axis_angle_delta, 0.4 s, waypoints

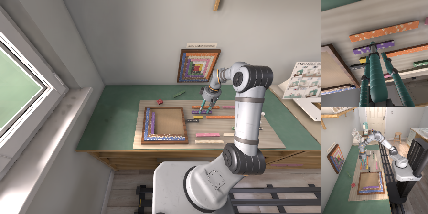R 538 -150 852, -1 1 -100, 51 -86 -1, 48. Base. Head 0 50. Camera 16 169 1519, 64 0 -77, 0 -100 0

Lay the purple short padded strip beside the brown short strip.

position: 0.1 0.1 -1.6; rotation: -0.49 -0.18 0.85 0.1
base: 0.0 0.0 0.0
